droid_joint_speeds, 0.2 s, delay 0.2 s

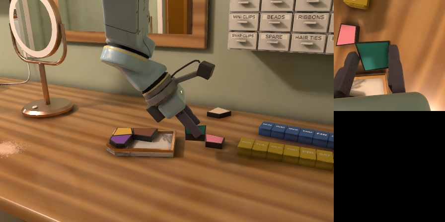R joints 34 49 42 110 -114 70 -68, 598 -148 75, 28 -56 -78, -89 -45 0, 45. Torso joints 494. Camera 100 -363 306, 82 46 -33, 48 -88 -2

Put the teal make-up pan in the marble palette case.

[-0.23, 0.15, -0.02, 0.08, -0.20, 0.10, 0.25, 0.39, 0.007]
